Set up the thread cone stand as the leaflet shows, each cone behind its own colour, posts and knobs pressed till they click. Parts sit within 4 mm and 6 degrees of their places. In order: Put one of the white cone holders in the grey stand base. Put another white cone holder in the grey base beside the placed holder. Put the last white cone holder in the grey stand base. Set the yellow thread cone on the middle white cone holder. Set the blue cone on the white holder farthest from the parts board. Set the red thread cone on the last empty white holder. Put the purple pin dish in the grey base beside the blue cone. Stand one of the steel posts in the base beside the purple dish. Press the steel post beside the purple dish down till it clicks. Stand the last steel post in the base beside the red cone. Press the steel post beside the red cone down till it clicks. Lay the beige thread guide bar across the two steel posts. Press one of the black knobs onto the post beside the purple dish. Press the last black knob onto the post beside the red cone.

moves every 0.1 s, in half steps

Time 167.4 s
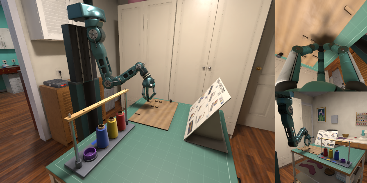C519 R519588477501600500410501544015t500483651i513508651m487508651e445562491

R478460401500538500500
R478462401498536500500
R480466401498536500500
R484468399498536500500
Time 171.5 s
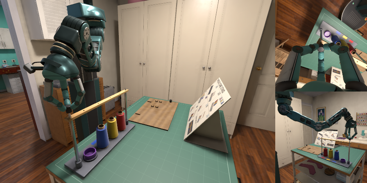C519 R442544346500600500547500588015t500483651i513508651m487508651e440518418

R498514500
R500512500
R500512500
hold
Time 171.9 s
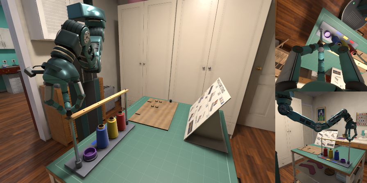C519 R442546346500600500547500588015t500483651i513508651m487508651e440519419

hold
hold
R500506500t500517491i479488486m520488487
R500514500t500524485i471483477m528483478
R500518500t500525485i470483476m529482477
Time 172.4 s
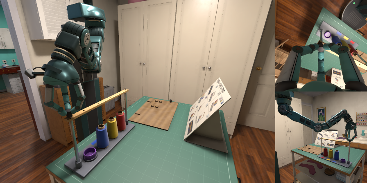C519 R442548346500600500547500588015t500484651i513508651m487508651e440520419

R500518500i470483476
R500520500
R500526500
R500530500
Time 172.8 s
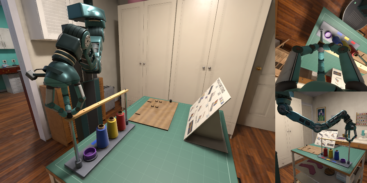C519 R442549346500600498547501588014t500484651i513507650m487508650e440521420

R500532500
hold
hold
R500522498
R500512500
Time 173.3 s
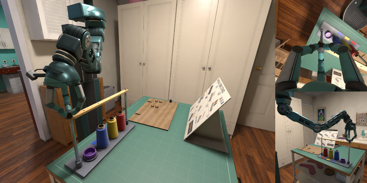C519 R442549346500600498547502588014t500484651i513507650m487508650e440521420

R500502498
R500494500
R500494500
R500494500
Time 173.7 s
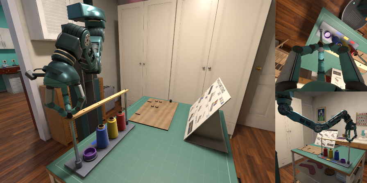C519 R442548346500600500547500588014t500484651i513507650m487507651e440520419

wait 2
Rt500513493i484491490m516491490
Rt500499500i499500500m501500500
Ri501500500m499500500
Rt500499500i501500500m499501500
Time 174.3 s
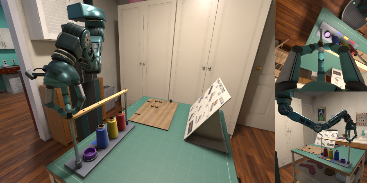C519 R442548346500600500547500588017t500483651i514508651m486508651e440520419

Rt500498500i501500499m499501499
Rt500497500i501501499m498501499
Ri502501499
hold
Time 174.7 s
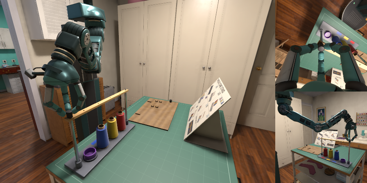C519 R442547346500600500547500588022t500480651i516509650m484509650e440520419

Rt500498500i503502501m497502501
Rt500498501i503502502m497502502
Rt500497501i503502502m496502502
hold
Ri502501500
hold
Ri501501500
R502496500t500499500
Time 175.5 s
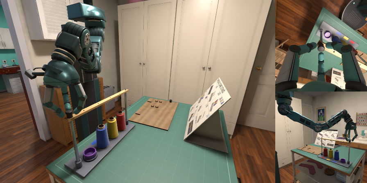C519 R442548346500600500547500588031t500476652i521512652m480512652e440520419

R504486502500498502500
R516476505496494502500
R532470509494488502500
R553474518492480502500
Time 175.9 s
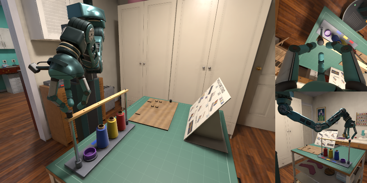C519 R446542347499600497541503591032t500475652i521512652m480512652e442520420

R573482525490474502500
R587496531490472502500t500497500i503502500m497502500
R595508534492474500500
R597518536496474500500
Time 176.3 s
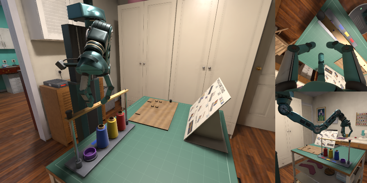C519 R465542353500599490523510597037t500473652i523513652m477513652e450525425

R597522538498474500500
R596526542498474502500
R596526546496474500500
R594526552498474500500
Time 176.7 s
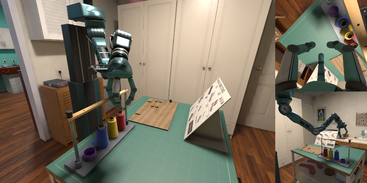C519 R485548362501599488504512599038t500473652i524514652m477513652e459530433

R592524556498474500500
R590524558498474500500
R586524561498474500500
R583524565498474500500
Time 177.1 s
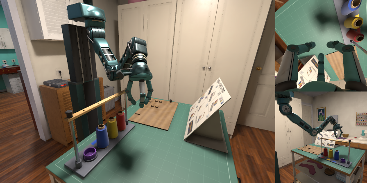C519 R504553374503599487485514598038t500473652i524514652m477513652e466534441

R581524569498474500500
R577524573498474500500
R575524577498474498500
R571522579498474498500
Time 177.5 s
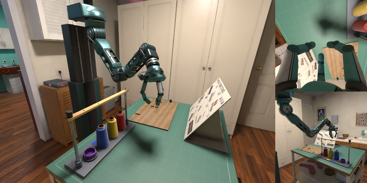C519 R521558390506599486467515593038t500473652i524514652m477513652e470539451

R567522583498474500500
R563522585498474500500
R559524588498474498500
R556522590498474498500
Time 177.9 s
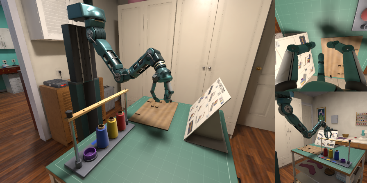C519 R534562408509599485450517585038t500473652i524514652m477513652e473543461

R552522594498474498500
R539516574498478498500
R519508537
R504502508
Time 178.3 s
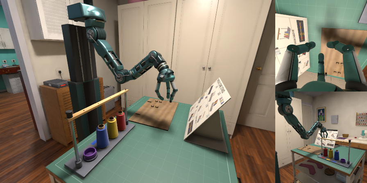C519 R541565420511598485440519578038t500473652i524514652m477513652e473546469

hold
hold
hold
R516508541500490500500
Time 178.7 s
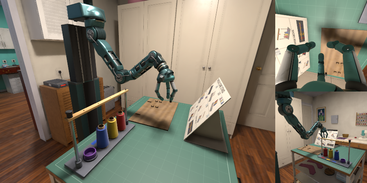C519 R541565420512598485440519578038t500472652i524514652m477513652e473546469

R533516581498478500500
R540522602496472498500
R540524600496472498500
R542526596496472496500
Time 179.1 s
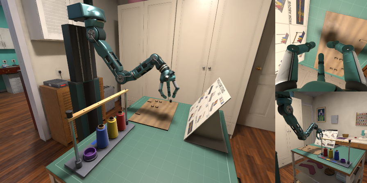C519 R549570441515598485426521564038t500472652i524514652m477513652e472549477

R544530592496470494500
R546532590494470492500
R546534590494472492500
R542534594496472490500
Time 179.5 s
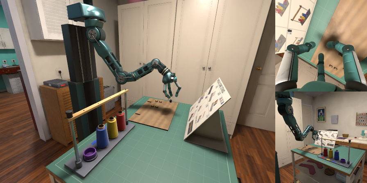C519 R559577460524596485416528546038t500472652i524514652m477513652e471551485

R538532596496470490500
R532532599496470490500
R528532599498472490500
R520534599500472490500
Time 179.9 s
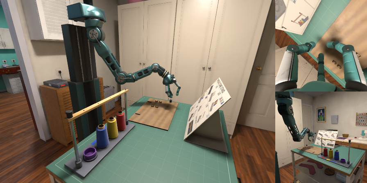C519 R566584481533594489410535527038t500472652i524514652m477513652e468553492

R516534599500474490500
R511532586498476490500
R505530570498480492500
R502526546500488496500
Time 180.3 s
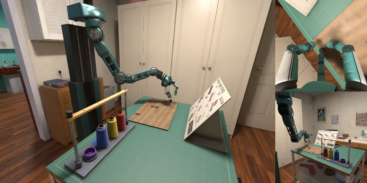C519 R569589497539592493409540513038t500472652i524514652m477513652e465555497

R501516526502494498500
R500508510
R500504502
hold
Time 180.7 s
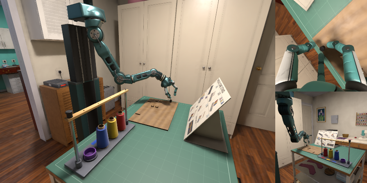C519 R569592500540591495409540511038t500472652i524514652m477513652e464555497

R500500500
hold
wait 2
R503512518500498500500
R507528532
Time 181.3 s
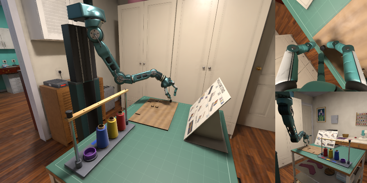C519 R569594502540591495409540510038t500472652i524514652m477513652e465555498

R507544532
R505552522
R502546510
R500532502
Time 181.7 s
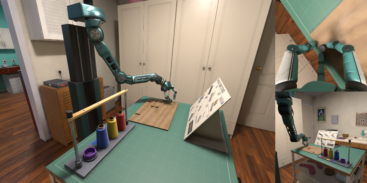C519 R570603506540592495409540510038t500472652i524514652m477513652e466554500

R498516500
hold
hold
Rt500502500i498499500m502499500
Rt500508500i493496500m507496500
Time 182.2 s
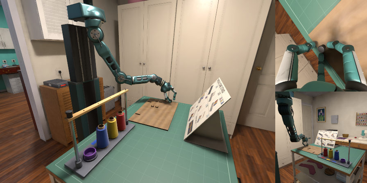C519 R570604506540591495409540510038t500473652i524514652m477513652e466554500

R500500498t500511500i490494500m510494500
Rt500511500i490494500m510494500
Rt500502499i497499499m503498498
Rt500506497i492495496m509495495
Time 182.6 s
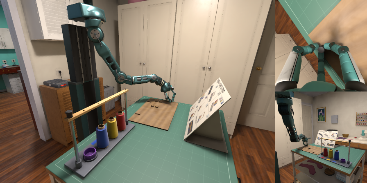C519 R570604506540591495409540510018t500483653i515509653m485509653e466554500

Rt500512494i485491491m516491490
Rt500516493i481489489m519489489
Rt500514493
hold
hold
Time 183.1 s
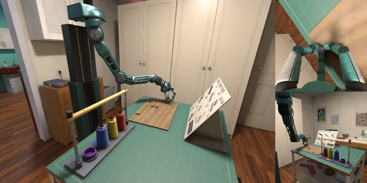C519 R570604506540591495409540510014t500485651i514508651m487507651e466554500

R500490498
R498480492498502500500
R493468478494506500500
R486462459492510502500
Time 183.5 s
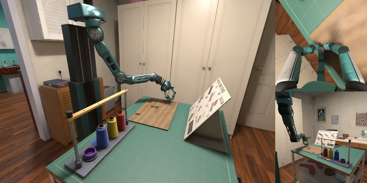C519 R569601504540591493409541511014t500485651i514508651m487507651e465555499

R476458439488516504500
R469458425486520505500
R459458416484524507500
R453460416484526507500
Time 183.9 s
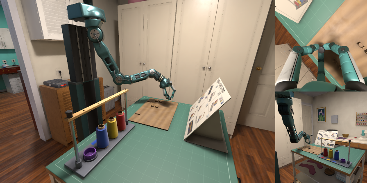C519 R563592489535591479410539520014t500485651i514508651m487507651e462556497

R447460418486528507500
R443460420486528507500
R439458426488530508500
R435460429490530508500
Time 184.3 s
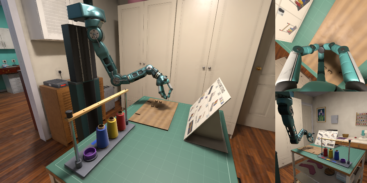C519 R551583472525590465414537534014t500485651i514508651m487507651e458558495

R433460431492530506500
R433456431492532504500
R435454431494534500500
R437452429494534496500
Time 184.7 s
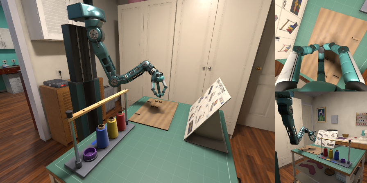C519 R538576459515589457421537549014t500485651i514508651m487507651e455559493

R437450429494534494500
R437450431496536492500
R435452435496536492500i482489489m517491491
R430454439498536490500
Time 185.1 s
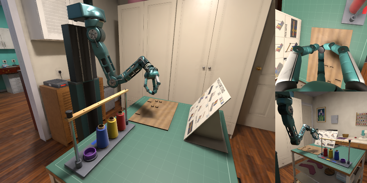C519 R522564443508587451440543568014t500485651i514508651m487507651e454559490

R426456445498536490500
R424456449498536490500
R428456453500538492500
R432456455502538490500
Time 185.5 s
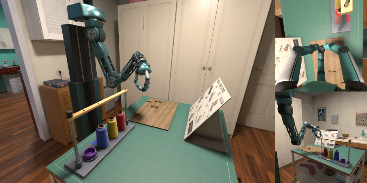C519 R506555432502587450464547580014t500485651i514508651m487507651e453559487

R438456459502536490500
R441456462504536490500
R443456464506536490500
R443458468506534490500
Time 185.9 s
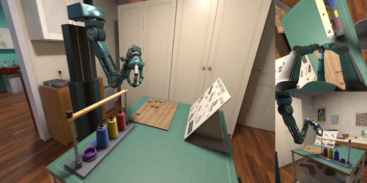C519 R493545424496588454490546588014t500485651i514508651m487507651e459557480

R447466474506532490500
R455478480506528490500
R467492487506520492500
R478504491504514494500
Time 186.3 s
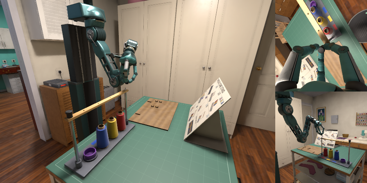C519 R484541420494591459510542590014t500485651i514508651m487507652e462554474

R488512496
R496512500
R500508502
hold
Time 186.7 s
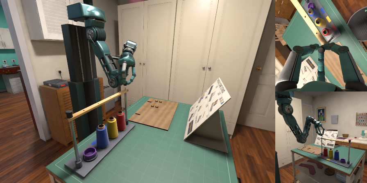C519 R482543420494591460514541590014t500485651i514508651m487507652e460555474

R500502500
hold
hold
hold
hold
